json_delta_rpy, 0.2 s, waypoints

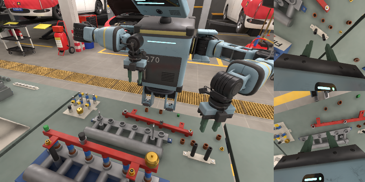R 325 -92 1111, 1 -1 -100, 1 100 -1, 46. L 503 287 1046, 0 -1 -100, -39 92 -1, 42. Base. Camera 982 139 1486, -80 -27 -54, -32 95 0

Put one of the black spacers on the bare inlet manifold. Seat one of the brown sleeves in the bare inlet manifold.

{"right": {"position": {"x": -26.6, "y": 24.5, "z": -62.0}, "rotation": {"roll": 0.2, "pitch": 0.1, "yaw": 0.0}}, "left": {"position": {"x": 3.5, "y": 25.8, "z": -62.0}, "rotation": {"roll": 0.0, "pitch": 0.0, "yaw": 5.0}}}
